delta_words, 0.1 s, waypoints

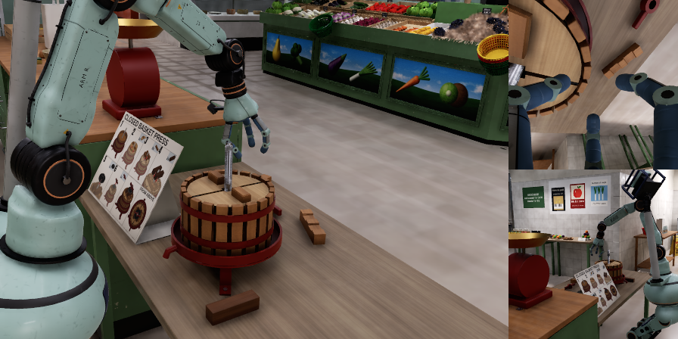R 8 415 1214, 29 95 7, 84 -29 46, 60, tips 0 -38 147, 33 19 147, -33 19 147. Base. Camera 701, 2 37 93, 100 -4 0

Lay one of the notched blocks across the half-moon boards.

R right 49 down 6 away 17 tipaway 8 cw 3 tipright 2 open 1t500500500i500500500m501500500 B500500500
